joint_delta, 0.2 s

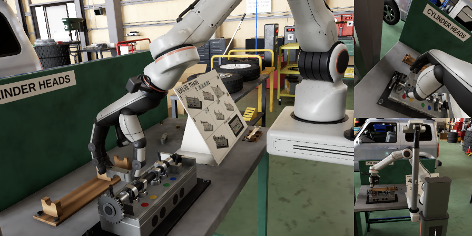R joints -66 28 97 -62 51 90, 427 559 167, 1 12 -99, 100 -3 0, 67, tips 21 22 176, 34 110 178, 9 110 178, -14 61 79, -31 59 72. Torso joints 570. Base. Camera -13 1051 476, 47 -83 -29, -88 -48 -6

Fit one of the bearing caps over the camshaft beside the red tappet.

R489507492506487504485t501515498i499492499m500492498r499500500l501500500 B500500500
